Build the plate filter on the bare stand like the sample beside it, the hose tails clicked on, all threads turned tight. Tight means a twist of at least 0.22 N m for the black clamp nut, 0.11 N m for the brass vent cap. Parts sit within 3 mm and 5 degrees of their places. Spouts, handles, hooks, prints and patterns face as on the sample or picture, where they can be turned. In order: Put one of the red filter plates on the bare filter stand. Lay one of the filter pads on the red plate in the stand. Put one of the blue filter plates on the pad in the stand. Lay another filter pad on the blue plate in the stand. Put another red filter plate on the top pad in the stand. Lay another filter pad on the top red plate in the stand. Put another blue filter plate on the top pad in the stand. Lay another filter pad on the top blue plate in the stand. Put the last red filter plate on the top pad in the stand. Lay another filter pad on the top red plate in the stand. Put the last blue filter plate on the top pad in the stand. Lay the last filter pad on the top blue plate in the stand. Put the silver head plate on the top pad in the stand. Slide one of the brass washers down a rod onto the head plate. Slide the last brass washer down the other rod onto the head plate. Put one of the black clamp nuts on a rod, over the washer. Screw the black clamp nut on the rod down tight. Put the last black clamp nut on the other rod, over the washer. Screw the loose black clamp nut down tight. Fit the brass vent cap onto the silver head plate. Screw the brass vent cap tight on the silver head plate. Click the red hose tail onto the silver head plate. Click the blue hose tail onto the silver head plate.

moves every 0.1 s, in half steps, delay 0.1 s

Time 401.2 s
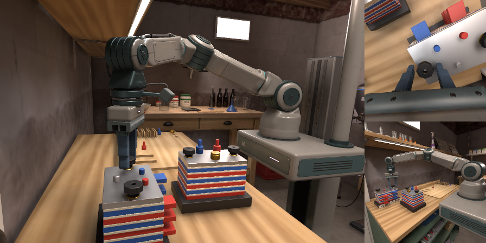C510 R473546371500600501501501400044e511476449

R500500500498462500500e494510507
hold
hold
hold
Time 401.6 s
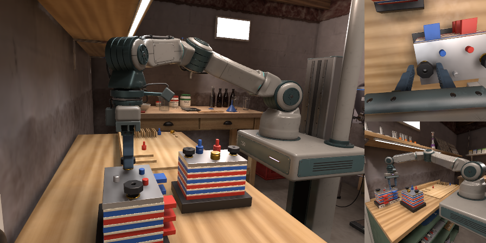C510 R473546371501600500525500403044e510478450

R500500500500520500475
R500500500500542500500
R500500500502572500500
R500500500500596500500e508484494
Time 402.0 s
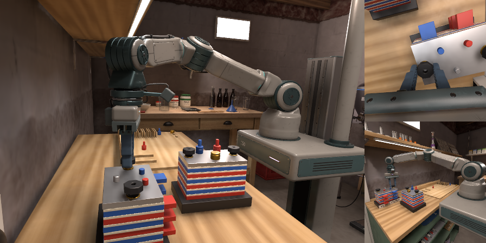C510 R473546371500600500506500400031e511477450

R500498500500610500500
R500498500502612500500e510484492
R500498500502610500500
R500498500500610500500
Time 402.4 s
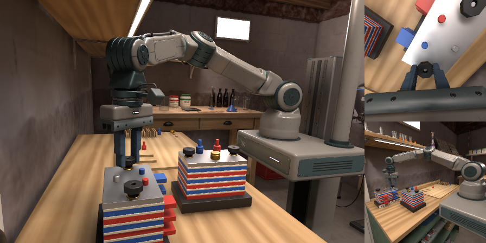C510 R473546371500600500435500424031e513473448

R500498500500612498500
R500498500500612498500e511484488
R500498500500612498500
R500498500500612498500
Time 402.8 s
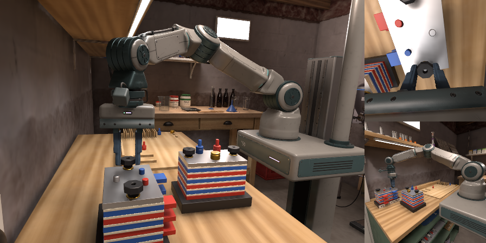C510 R473546371500600500400500492031e515469446

R500498500500612498500e514484487
R500498500500610498500
R500498500500610498500
R500498500500612498500e514486487
